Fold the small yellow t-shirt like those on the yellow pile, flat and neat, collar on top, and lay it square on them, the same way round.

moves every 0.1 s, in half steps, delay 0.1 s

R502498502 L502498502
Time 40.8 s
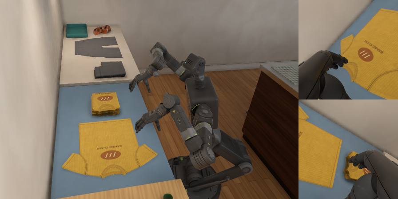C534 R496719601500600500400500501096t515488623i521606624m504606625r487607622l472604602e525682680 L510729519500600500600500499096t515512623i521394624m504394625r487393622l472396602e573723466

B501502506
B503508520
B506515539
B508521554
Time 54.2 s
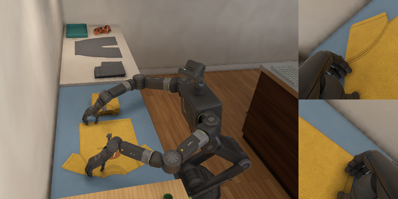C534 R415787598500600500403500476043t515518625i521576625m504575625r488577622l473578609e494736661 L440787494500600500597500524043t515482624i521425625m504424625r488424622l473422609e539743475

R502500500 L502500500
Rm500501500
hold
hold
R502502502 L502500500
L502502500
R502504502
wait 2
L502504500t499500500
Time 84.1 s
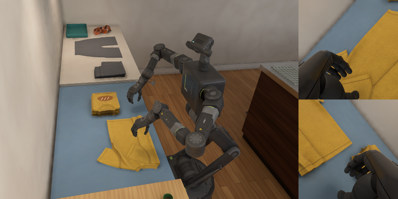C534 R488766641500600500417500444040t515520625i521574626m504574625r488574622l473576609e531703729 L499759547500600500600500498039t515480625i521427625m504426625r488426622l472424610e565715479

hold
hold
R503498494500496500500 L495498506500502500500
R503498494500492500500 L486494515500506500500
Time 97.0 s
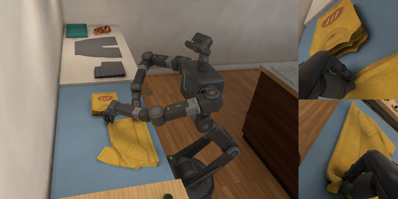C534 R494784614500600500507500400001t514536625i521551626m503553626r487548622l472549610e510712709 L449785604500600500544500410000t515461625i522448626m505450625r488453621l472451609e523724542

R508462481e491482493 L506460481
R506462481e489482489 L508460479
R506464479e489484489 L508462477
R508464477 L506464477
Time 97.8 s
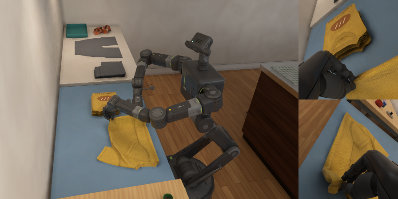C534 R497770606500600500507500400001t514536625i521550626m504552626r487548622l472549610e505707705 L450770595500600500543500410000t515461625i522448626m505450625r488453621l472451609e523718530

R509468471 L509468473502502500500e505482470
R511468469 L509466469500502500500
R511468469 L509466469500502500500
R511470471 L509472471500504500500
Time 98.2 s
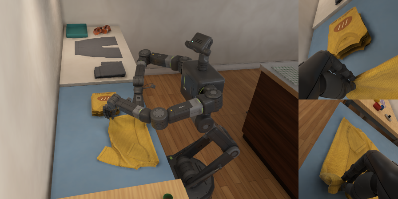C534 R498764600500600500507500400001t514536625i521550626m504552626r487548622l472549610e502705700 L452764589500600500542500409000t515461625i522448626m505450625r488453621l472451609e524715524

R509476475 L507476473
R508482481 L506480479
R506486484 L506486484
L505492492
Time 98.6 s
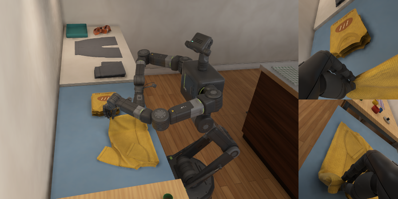C534 R499761596500600500507500400001t514536625i521550626m504552626r487548622l472549610e500703697 L453761585500600500541500409000t515461625i522448626m505450625r488453621l472451609e525713520

hold
hold
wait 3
R502494496 L502494496
R505488492 L505488492
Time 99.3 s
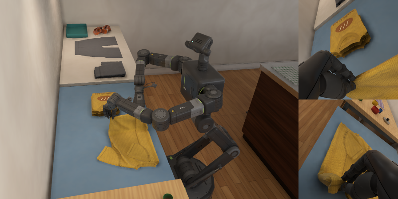C534 R499760596500600500507500400001t514536625i521550626m504552626r487548622l472549610e500703697 L453760585500600500541500409000t515461625i522448626m505450625r488453621l472451609e525713520

R505482488 L505482488
R507478487e493484487 L506478484
R506474482 L506474481
R506472479 L508470477
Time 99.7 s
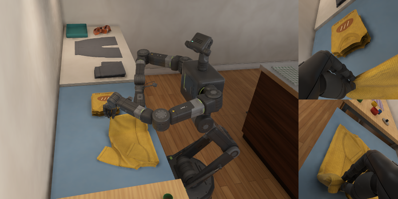C534 R500757594500600500507500400001t514536625i521550626m504552626r487548622l472549610e499701694 L453757582500600500541500409000t515461625i522448626m505450625r488453621l472451609e526711518

R509470473 L509468473
R511466469 L509466469
R512464465 L512466465
R512466463 L512466461
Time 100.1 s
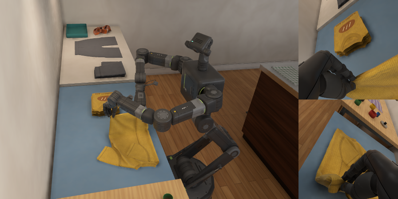C534 R501750588500600500507500400001t514536625i521550626m504552626r487548622l472549610e496698689 L455751576500600500541500409000t515461625i522448626m505450625r488453621l472451609e528709513

R512466459 L512466459
R512470457 L512468457
R513470455 L513470453e515482471
R515472451 L515472451
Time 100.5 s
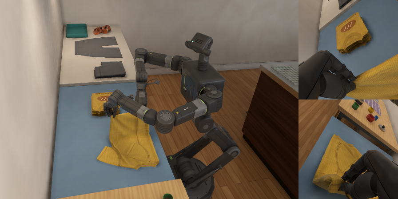C534 R503745580500600500507500400001t514536625i521550626m504552626r487548622l472549610e494695680 L457745569500600500541500409000t515461625i522448626m505450625r488453621l472451609e531706507

R515476451e489482447 L515476451
R515482451e491484449 L515482451
R513492453e493490451 L515492451
R513502453 L513500453502502500500
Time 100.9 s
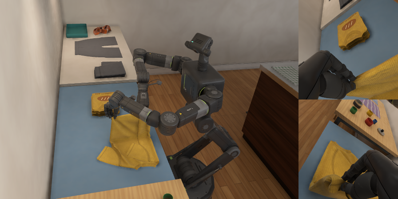C534 R505741570500600501507501400001t514536625i521551626m504552626r487548622l472549610e492691670 L459741559500600500541500409000t515461625i522448626m505450625r488453621l472451609e535705501

R515516455 L513516455504502500500
R512524457 L513524455506500503500
R512532457 L514532457506500503500
R512534459 L514534457508500503500
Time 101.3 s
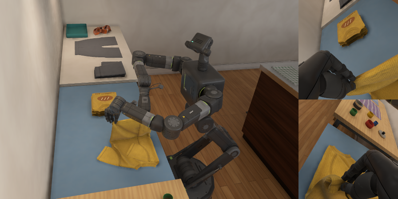C534 R507745561500600501507501400001t514536625i521551626m504552626r487548622l472549610e491694661 L461745549499600503540504409000t515461625i522448626m505450625r488453621l472451609e540709496

R514536459 L512536459508500503500
R512534461 L512534459508500505500
R512534461 L512534461506500505500
R512534463e504514458 L512534461506500503500e526518483
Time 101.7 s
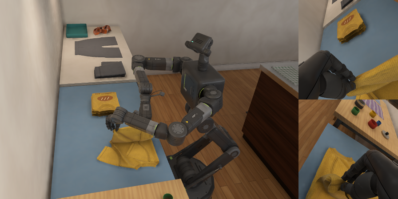C534 R510752553500600501507501400001t514536625i521551626m504552626r487548622l472549610e491698652 L464752541497600509540509409000t515461625i522448626m505450625r488453621l472451609e546714491

R512534465 L512534463506500503500e524516486
R510532465502500502500 L512534463508500503500e523518488
R512534465 L512534465508500503500
R512536465504500500500 L512536463508500503500
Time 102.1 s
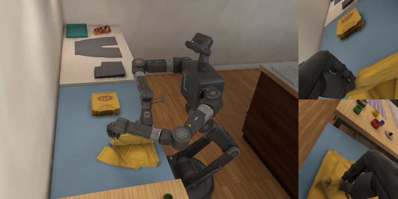C534 R512759545500600502507502400001t514536625i521551626m504552626r487548622l472549610e493701643 L466759533495599514540515409000t515461625i522448626m505450625r488453621l472451609e551718489

R511536467 L512536465506500505500
R511536467504500500500 L511538467506500505500
R511536469504500500500 L509536469506500503500
R509534471504500500500e516534461 L509534471506500503500
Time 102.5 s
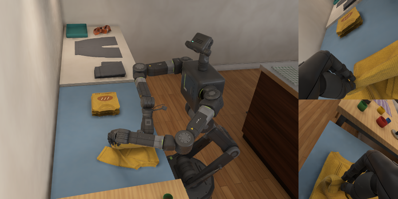C534 R514768537500600505507505400001t514536625i521550626m504552626r487548622l472549610e495705634 L468768525492598519539520410000t515461625i522448626m505450625r488453621l472451609e554723488

R509530475504500500500e517546470 L507530475506500503500
R506526481e517550474 L508526479506500503500
R506522482502500502500e516540478 L506522482
R505520486502500502500e516532480 L505518486502500502500
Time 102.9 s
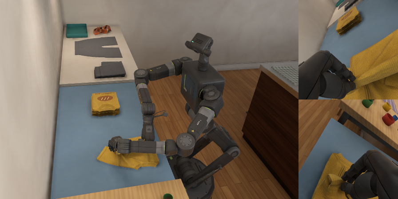C534 R515774532499600507507507401001t514536625i521550626m504552626r487548622l472549610e498714629 L469774520491597523539525411000t515461625i522448626m505450625r488453621l472451609e556726488

R505514490502500500500e514526483 L505514490502500502500
R503510494e511522489 L505510492
Re507514493
R502500500
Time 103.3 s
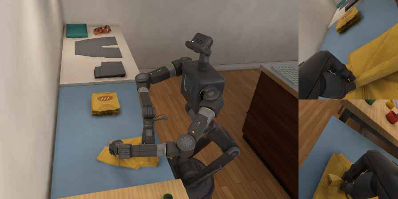C534 R515777530500600508507508401001t514536625i521550626m504552626r487548622l472549610e500718627 L469777518490597524539526412000t515461625i522448626m505450625r488453621l472451609e556727488

hold
L502498502
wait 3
R502496504 L499496506
R501496506502500500500
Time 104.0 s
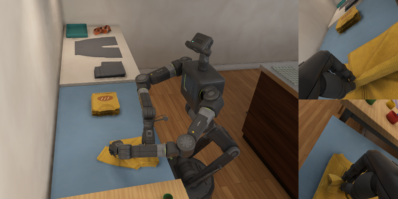C534 R515777530499600508507508401001t514536625i521550626m504552626r487548622l472549610e500718627 L469777519490597524539526412000t515461625i522448626m505450625r488453621l472451609e556727488

hold
hold
hold
R502506496e507512491 L502506498506500503500
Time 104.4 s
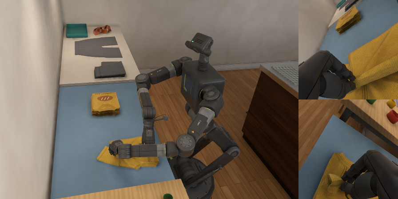C534 R515777531499600509507509401001t514536625i521550626m504552626r487548622l472549610e500718627 L469777519490597524539526412000t515461625i522448626m505450625r488453621l472451609e556727488

R505514492502500500500e512518483 L505514494512500505500
R507520489504500500500e518526478 L505524492517500508500
R507520487506500501500e521524476 L505522492517500508500
R507520487506500501500 L505524494515500508500
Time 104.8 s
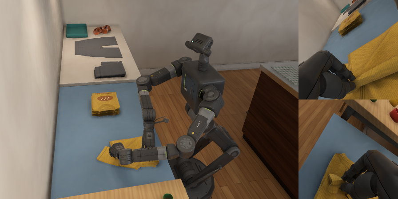C534 R516781528499599512507512401001t514536625i521550626m504552626r487548622l472549610e503722624 L469781517485593534537537415000t515461625i522447626m505450625r488453621l472451609e557731490

R505518490 L504520496513500507500
R504510496502500502500 L502512498
R502504500
L502498502500500500500
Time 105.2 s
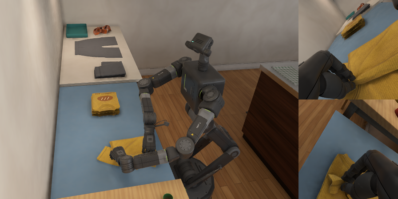C534 R516783527498599514507514401001t514536625i521550626m504552626r487548622l472549610e505724621 L469784517483591539536543417000t515461625i522447626m505450625r488453621l472451609e556734492

L502498502
hold
Rt505538481i498480490m501489494r500502500l499502500 Lt504465481i497523489m500507495r500497501l499498500
Rt503517493i499500499m500503498r500508500l497511501 L502496500t502486493i499502498m499494499r500491501l498490501
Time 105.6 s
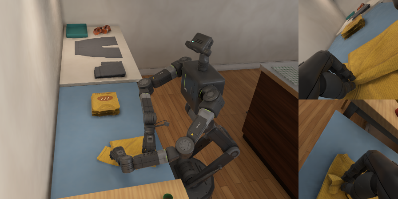C534 R516783527498599514507514401001t514536625i521551626m503552626r487548622l472550609e505724621 L470784517483590539537543417000t515460625i522447626m504450625r488452621l472451609e556734492

R502496500t501490499i500517500m501518499r499526502l498522501 L502494500t500512499i499485499m500485500r499476501l499478501
Rt501481500i500522500m501522500r499529501l501524500 L502492498t500523500i499479499m500481500r500474500l501476500
R502494500t501477501i500520499m501519500r501518499l502517499 Lt500528501i499479498m501484500r500482499
Rt500486500m500509500r501506498l502508499 L502494498t500515501i500489500m500488501r501492499l502492499
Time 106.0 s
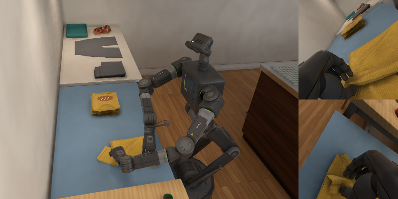C534 R516783526499599514507514401037t515521625i521572626m504574626r487576623l471575610e505723621 L470783516483591539536543417034t515478624i521427625m504430625r487426622l472426610e556734491

Rt500496500m500502500l501504499 L502494498t500504501l501496499
R502496500i500501500 L502494498r500499500
Rt500501500i500499500m500499500 L502494500t500499500m500499500
R502494500t500501500i500499500 L502494500
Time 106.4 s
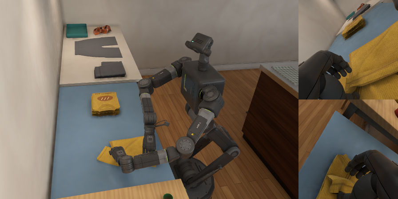C534 R517782526499599514507514401044t515517625i521576625m504576626r487576622l472579609e505723621 L470783516483591539537543417043t515482625i521424626m504424626r488424622l473422609e557733491

R500490502 L502488498
R502482502498502500500 L504482498496500498500
R502472504496502500500 L504470496492498497500
R502460504496502500500 L505456494490498495500
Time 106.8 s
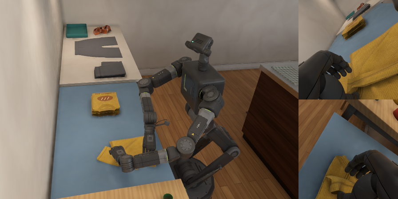C534 R517780526499599513506513401043t515518625i521576625m504576625r487576622l472579609e504722621 L470780515484592537537540416043t515482624i521424626m504424626r487424622l473422609e558732490

R502452504494504499500 L505448490488496495500
R503450506494506499500 L507448491487494493500e513462473
R503460510494508499500 L511456489485492492500
R503468512494508499500 L513464489485490492500
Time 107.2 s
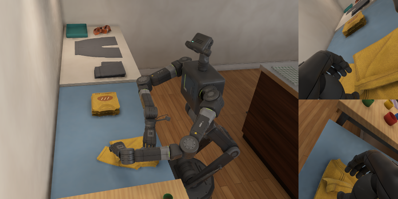C534 R517771527499600509503509400043t515518625i521576625m504576625r487576622l472579609e502719624 L471771512487595528542531415043t515482624i521424626m504424626r487424622l473422609e560725484

R500476516494512499500 L517474492487490493500
R500480522494514499500 L519478494488486495500
R499482526496516502500 L525480494489484493500
R497484532496518502500 L529480495489482493500
